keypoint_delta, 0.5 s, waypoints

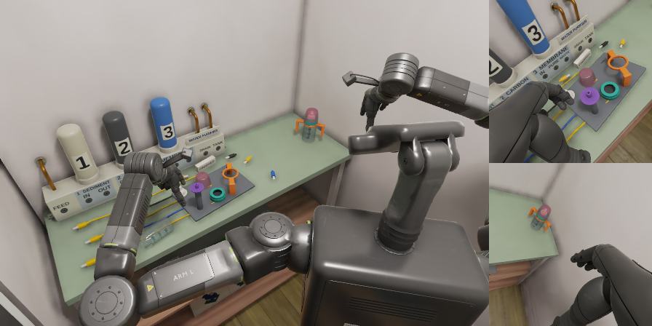R 341 508 768, 0 100 0, 19 0 98, 96, tips 15 -12 123, 21 106 124, 4 106 125, -13 107 122, -28 104 102. L -197 678 667, 29 96 0, 25 -8 -96, 74, tips 15 -2 125, 24 -91 125, 6 -91 125, -10 -40 66, -21 -39 60. Base. Camera 1703, -1 65 76, 100 1 0

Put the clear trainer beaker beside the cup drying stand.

R500500500t500500500 L363588403591459588504477548t500500500i500500500m500500500r500500500l500500500 B500500500
